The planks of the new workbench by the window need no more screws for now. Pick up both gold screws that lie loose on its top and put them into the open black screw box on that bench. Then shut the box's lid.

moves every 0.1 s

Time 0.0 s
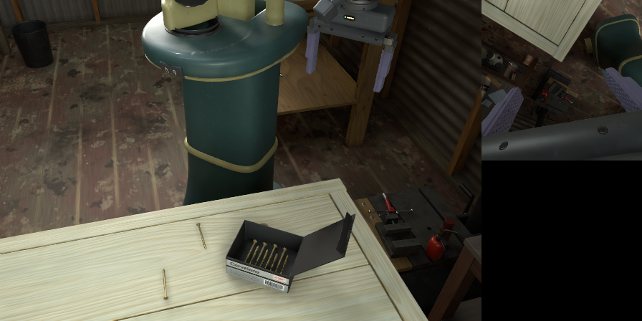C540 R546597417500600500415500552110e504496469

R500500500500500500460
R497502499500498500460
R493505497500496500460
R485511492500493500460
R475518488500490500461
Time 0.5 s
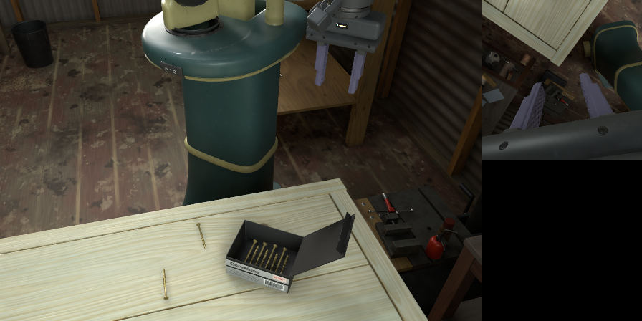C540 R541600415500600499411500545037e503496467

R467524484500488500500
R463527481500487500500
R461529481500487500500
R461529481500487500500
R461529481500488500500
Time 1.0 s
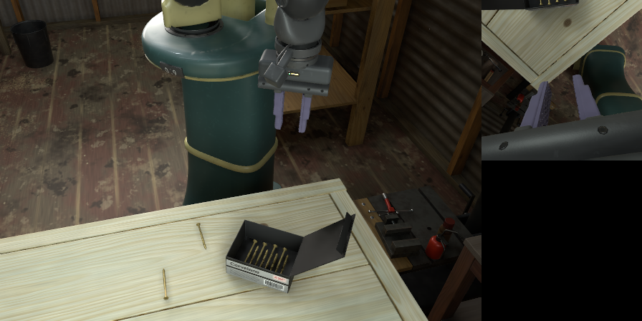C540 R521615405500600500403500523030e497500456

R460529480500488500500
R460529480500487500500
R461529480500487500500
R461529481499488500500
R461530481499488500500
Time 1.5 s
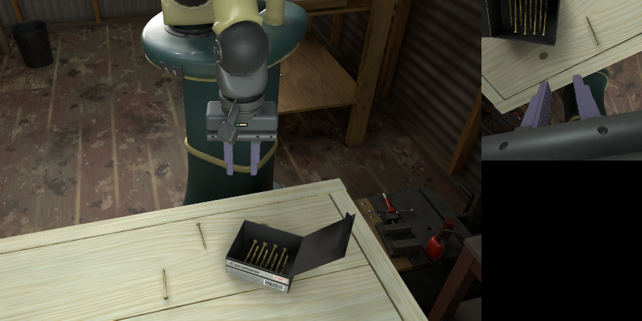C540 R500631395500600500400500500030e487509441

R463533482500487500500
R467536483500487500500
R473539486500488500500
R480540490499488500500
R487536494499489500500
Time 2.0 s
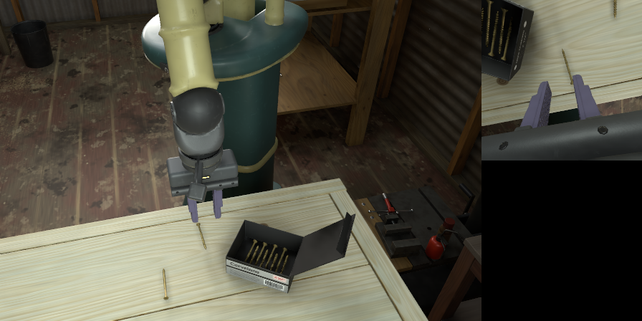C540 R485652387500600500403500476030e476524426

R493531497500492500500
R497522499500495500500
R498514500
R499507500
hold
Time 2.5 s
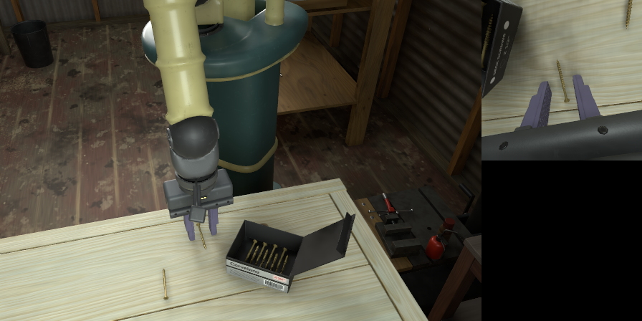C540 R483661387500600500405500470030e475532421

hold
hold
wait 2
R500496500
R500493499500501500500
R499498499
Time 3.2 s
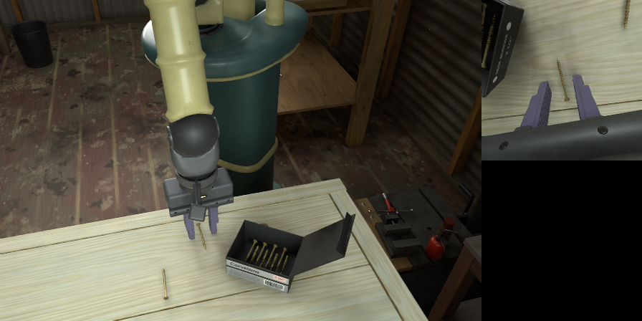C540 R484659386500600500404500471030e475531421

R499504499
R500505500
R500502500
hold
hold
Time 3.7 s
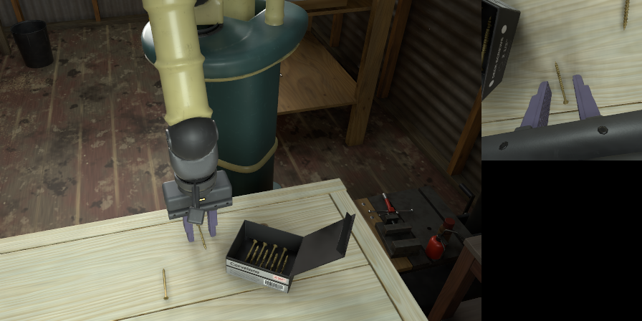C540 R483661386500600500404500471030e474532421

hold
hold
R502499500
R503499501
hold
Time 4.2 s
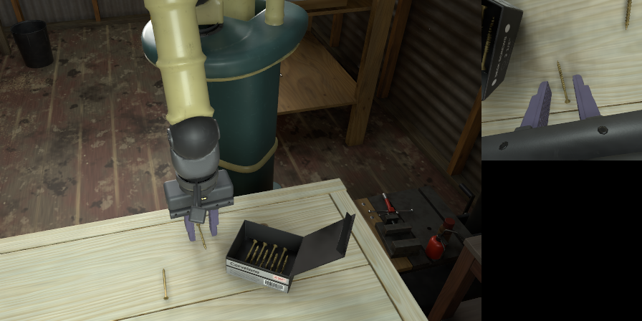C540 R484660386500600500404500471030e475532421

hold
hold
R500496500
R499494500
R499498500
R500504500
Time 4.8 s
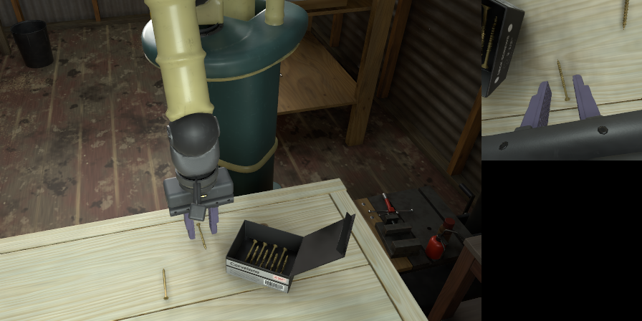C540 R484659386500600500404500471030e475531421

R500505500
R500502500
hold
R501499501
R502499502
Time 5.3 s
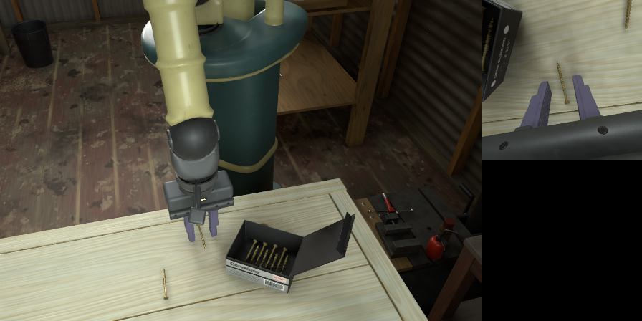C540 R484661386500600500404500471030e475532421

R500502500
R498505499
R497505499
R498503500
R499502501
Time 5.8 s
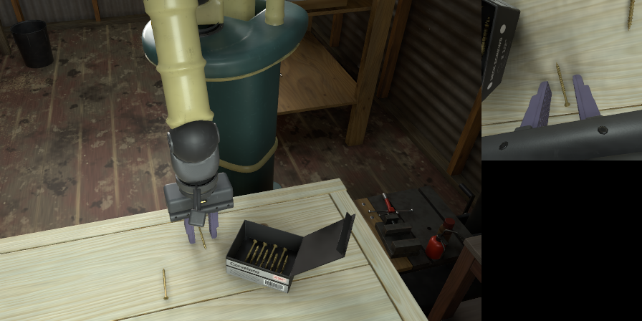C540 R483662386500600500404500471030e475533420

hold
R500501501
R500501501500500500470
hold
hold
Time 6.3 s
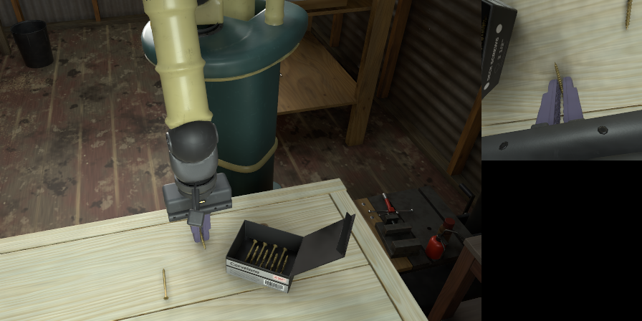C540 R483662386500600500404500471004e475533420

hold
hold
hold
R502495501500503500500
R503487500500506500500
R505474498500512500500
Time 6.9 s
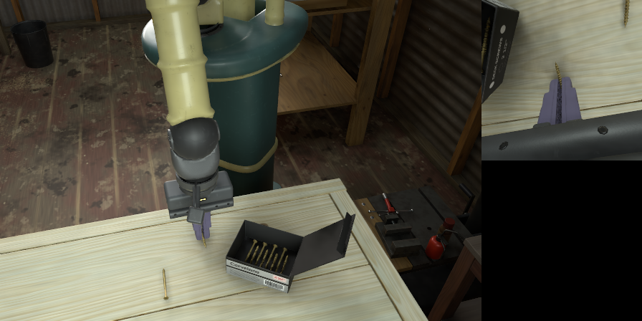C540 R484660386500600500403500475003e476531421

R511466495500516500500
R523468489500518500500
R533475483501518500500
R540485480501519500500
R540493480500519500500
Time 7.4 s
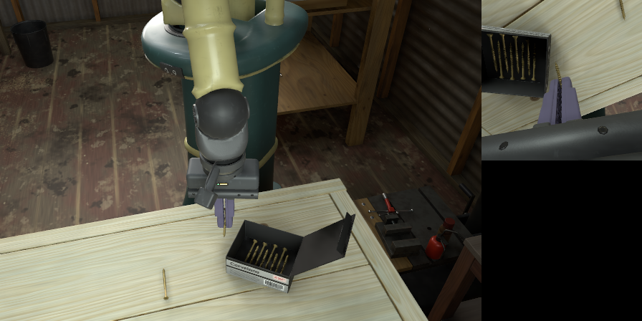C540 R497646379500600500400500508003e486525426

R535499483500518500500
R526502487500517500500
R517505491500515500500
R509506496499511500500
R504503499499505500500
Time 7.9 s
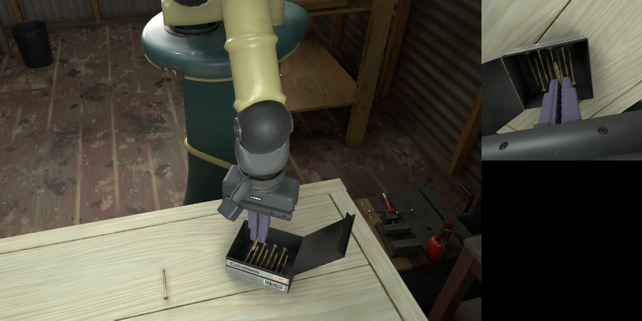C540 R509647373500600500407500536003e497531424

hold
R499500500
hold
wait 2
R498500500
R497500500
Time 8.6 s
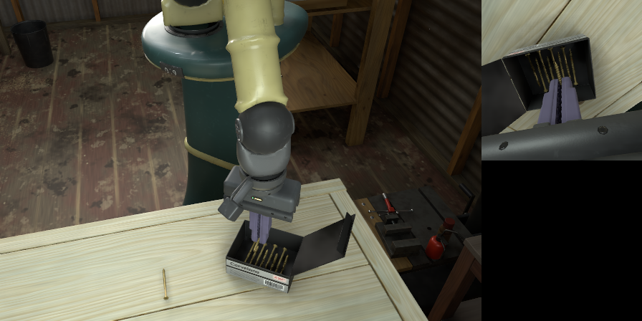C540 R509648373500600500407500537003e497531424

hold
hold
hold
R500503501
R500508501
R500516500
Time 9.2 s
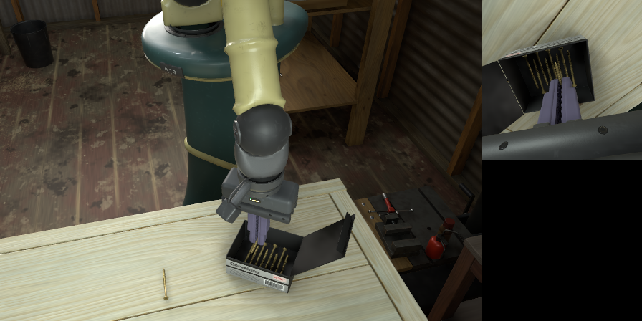C540 R509649373500600500407500537003e497532424

R500521500
R500521500
R500517500
R500511500
R500507500
